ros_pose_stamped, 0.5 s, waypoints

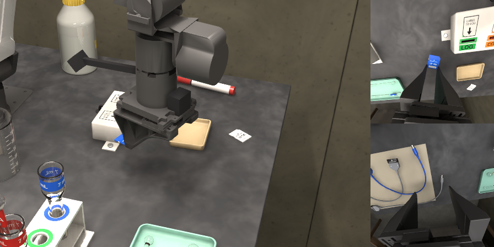R 399 -297 127, -1 5 -100, -4 100 5, 75. L 357 234 61, 0 0 -100, 33 94 0, 23. Camera 604 -421 579, -20 79 -57, 97 26 2
right_pose: {position: {x: 0.3988, y: -0.2971, z: 0.1271}, orientation: {x: 0.020, y: -0.999, z: -0.025, w: 0.006}}
right_gripper: {position: 0.0750}
left_pose: {position: {x: 0.3575, y: 0.2336, z: 0.0611}, orientation: {x: -0.169, y: -0.986, z: 0.002, w: 0.001}}
left_gripper: {position: 0.0233}

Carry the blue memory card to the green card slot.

right_pose: {position: {x: 0.3989, y: -0.2970, z: 0.1271}, orientation: {x: 0.020, y: -0.999, z: -0.025, w: 0.006}}
left_pose: {position: {x: 0.3211, y: 0.2330, z: 0.0492}, orientation: {x: -0.541, y: -0.841, z: 0.001, w: 0.004}}
left_gripper: {position: 0.0218}
